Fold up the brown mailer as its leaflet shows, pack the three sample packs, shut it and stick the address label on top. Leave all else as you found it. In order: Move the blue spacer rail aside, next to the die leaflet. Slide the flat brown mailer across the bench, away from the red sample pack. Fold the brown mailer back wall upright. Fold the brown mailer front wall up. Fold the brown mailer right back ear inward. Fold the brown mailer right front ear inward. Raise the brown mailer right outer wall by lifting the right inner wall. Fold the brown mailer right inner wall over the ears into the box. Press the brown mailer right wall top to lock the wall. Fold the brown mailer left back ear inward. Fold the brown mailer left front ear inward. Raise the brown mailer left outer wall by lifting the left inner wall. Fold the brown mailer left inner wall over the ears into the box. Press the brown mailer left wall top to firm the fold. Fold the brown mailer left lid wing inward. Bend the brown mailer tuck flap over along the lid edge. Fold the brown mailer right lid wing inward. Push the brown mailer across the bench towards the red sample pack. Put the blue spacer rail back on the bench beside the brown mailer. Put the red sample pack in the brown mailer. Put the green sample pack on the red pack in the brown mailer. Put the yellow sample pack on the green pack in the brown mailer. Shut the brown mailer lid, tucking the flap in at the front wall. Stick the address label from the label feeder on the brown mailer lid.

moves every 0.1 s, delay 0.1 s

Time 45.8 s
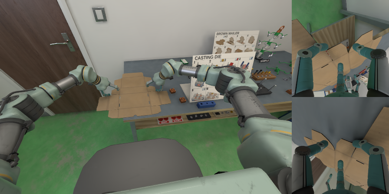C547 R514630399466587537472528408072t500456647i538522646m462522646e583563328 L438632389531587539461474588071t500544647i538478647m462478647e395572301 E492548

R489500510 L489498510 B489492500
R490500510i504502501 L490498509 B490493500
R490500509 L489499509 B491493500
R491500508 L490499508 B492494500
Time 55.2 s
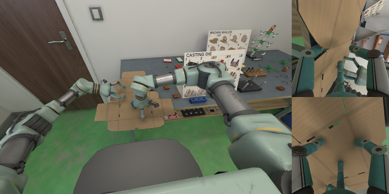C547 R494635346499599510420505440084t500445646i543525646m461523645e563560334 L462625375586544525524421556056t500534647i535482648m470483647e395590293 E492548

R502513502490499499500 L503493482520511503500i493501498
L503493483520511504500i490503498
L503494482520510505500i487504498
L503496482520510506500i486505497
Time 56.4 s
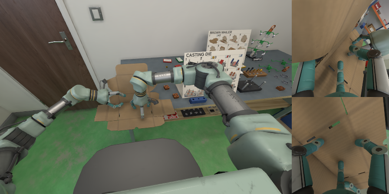C547 R494635347500600500420500440084t500445646i544525646m462524645e561560334 L462625361584547528553417483051t500534647i529484646m470483647e384593281 E492548

L500505489516505515500i490501497
L500505491515505515500
L500504494511503511500i492500497
hold
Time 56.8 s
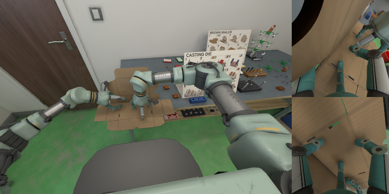C547 R494635347500600500420500440084t500445646i544525646m462524645e561560334 L462626358577554533564432465051t500534647i527485646m470483647e381591279 E492548

Li493499498
L499501498i494499498
Li494499499
L499501498499500500500i495499499
hold
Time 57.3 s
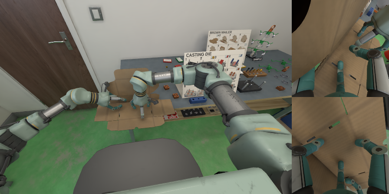C547 R494635347500600500420500440084t500445646i544525646m462524645e561560334 L462627358576556535565435462051t500534647i528483646m470483647e380591278 E492548

Li495500499
Li496500499
L501503498501503502500
L504508498504507505500
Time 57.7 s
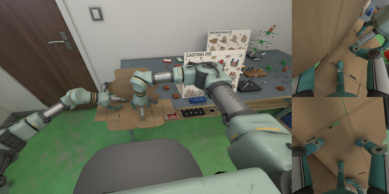C547 R494635347500600500420500440084t500445646i544525646m462524645e561560334 L462627358576555534565435462052t500534647i529482646m470483647e380591278 E492548

L505511497504509507500i495501499
L504512498503507505500i495502499
L502511499i495503499
L502512499m499497500
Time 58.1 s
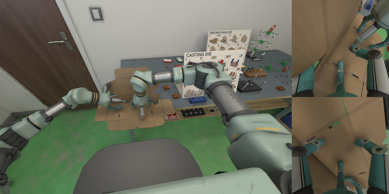C547 R494635347500600500420500440084t500445646i544524646m462524645e561560334 L462629358575558531565440454052t500534647i530480646m471485646e381590280 E492548

R502512500 L502512499i495503499m497494501
Li494503499
L503510499m494490502
Li493503499m492489502
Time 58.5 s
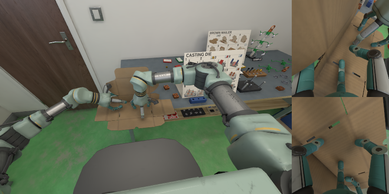C547 R494635347500600500420500440084t500445646i544524646m462524645e561561335 L462630358575559530566441453049t500534647i532482647m474490645e382591281 E492548

Lm491487503
Lm490486503
R502510500t500502501i497499501m498500502 Lm489485503
R502498500t500512500i485493499m510493500 L503511499i492503498m489483502
R502485499500499500500t500523498i472485494m523485495 L503513499m488482502
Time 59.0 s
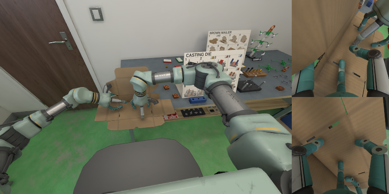C547 R494635347500600500420500440084t500445646i544524646m462524645e561561335 L462630358575559530566441453050t500534647i532482647m473490645e382590281 E492548

R502478493503494503500t500531494i462479487m533480488 L503515499i492504498m488481502
R501475485507488507500t500531491i465480484m532481484 L503515498m487480502
R501480479509484510500t500525491i477487489m522487489 Lm486479502
R500486480508485510500t500489505i521512511m479512511 Li491503498m484477503
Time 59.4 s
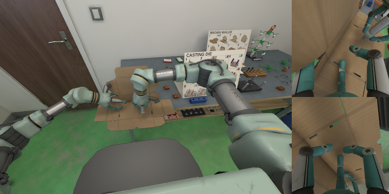C547 R494630345497600503424500435014t500476641i510506636m491505636e564557334 L462630358574560530566441454049t500534647i531483647m473491645e382590280 E492548

Ri523515512m476516512 L504515498m483476503
Rt500481507i522514510m477515510 L503516498m483474503
Rt500494501 Lm482473502
Li491503498m481472502
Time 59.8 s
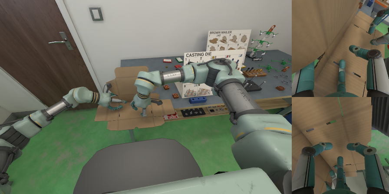C547 R493627340488599509433499426047t500467646i526515646m473515646e570557333 L462630358574560530566441454050t500534647i531483647m473491645e382590281 E492548

Rt500500499m499501500 Lm481471502
R500499500500499500500t500499500 L503516497i490503498m480470501
R500498496502497502500 Lm480469501
R500497493504493504500 Lm479468501
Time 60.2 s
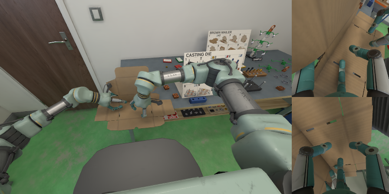C547 R493627340488599509433499426053t500466646i530517647m470517647e570557333 L462630358574560530566441454050t500534647i531483647m472491646e382590281 E492548

R500497490506491506500 Lm479467500
R499497488506489507500 Lm478466500
R499497486507487509500 Li491503498m478465499
R499496483508485510500 Lm478464499
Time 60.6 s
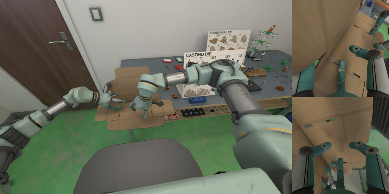C547 R493626338481597514440500420054t500465646i530517647m470517647e573557333 L462630358574560530566441454050t500534647i530482647m472489646e382590281 E492548

R499496481509483511500 Lm478464498
R499495480510482511500 Lm478463498
R499495480510482511500 Lm478462498
R499496479510482511500 L501517497m478462497
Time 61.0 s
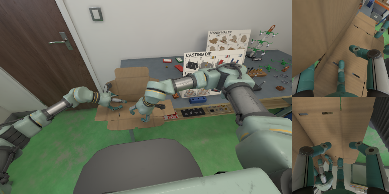C547 R492624332467593519456502410054t500465646i530517647m470517647e580560331 L462630358574560530566441454051t500534647i530481647m471487647e382590282 E492548

R499496479510483511500 Li492505498m478461497
R500497479510483511500e523510490
R500501481510483511500 L500517498i493506498m477461496
R500506483510482511500
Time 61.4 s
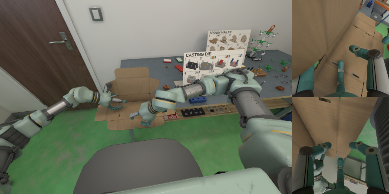C547 R491623325451585521475509404054t500465646i530517647m470518647e587564328 L462629358574560530566440455052t500534647i529481647m471485647e381590282 E492548

R500511484510482511500 Li493507498m477461496
R500513485510482511500 Lm477461496
R500513484510482511500 Li494507498m477460496
R501515486509483510500 L500517498i494508498
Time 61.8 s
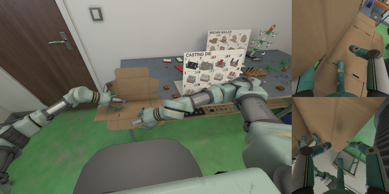C547 R491625319437575519493519402054t500465646i530517647m470518647e595570323 L462629358574560530566440455052t500534647i529481647m471485647e381590282 E492548

R500523491507488507500e517533478 Lm477460495
R498531498504493504500e510538479 Lm476460495
R496527511 Li495509498m476460495
R495516521 L499517498m476460495
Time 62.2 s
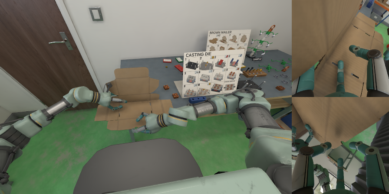C547 R490632315428568514507528404054t500465646i530517647m470518647e601581316 L462629358574560530566440455052t500534647i529481647m471484647e381590282 E492548

R494497521
R494482514499501500500 Li495509498m476459495
R492469511499503501500 Li495509498
R488462514498505501500e490477515
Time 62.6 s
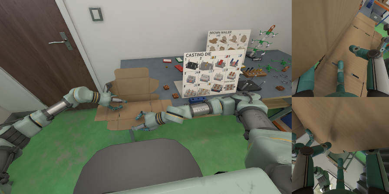C547 R489635321427567514507528404054t500465646i530518647m470518647e600582316 L462629358574560530566440455052t500534647i530482647m471484647e381590282 E492548

R482461522497508500500i499498499 Li495509498m475459494
R478464529495510499500i497495499
R479472536494514498500 Li495510498
R484480541493518497500i494492499
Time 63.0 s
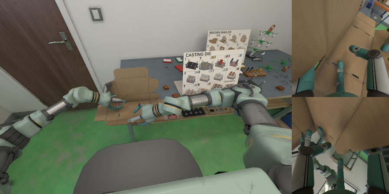C547 R484623327428568517499524403058t500465646i535523647m470518647e596575321 L462629358575559530566440455052t500534647i530482647m471484647e381590282 E492548

R492489542493521496500i492490498e481490512 Lm474459494
R500498539492522496500i490489498e485494508 Li495509498
R505504535493522497500i489488498e490497505 Lm474458494
R508508531494521498500i489487497e493499503
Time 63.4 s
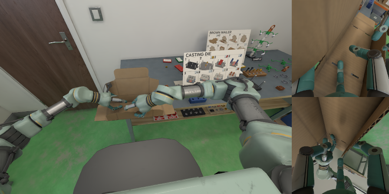C547 R481619339436572525479515403059t500465646i535523647m470518647e589571326 L462629358575560530566440455052t500534647i530482647m471483647e381590282 E492548

R509511527495520498500i492487497e494499503
R509512523495518499500 Lm473459494
R506510516496513499500i499492499
Ri504495501
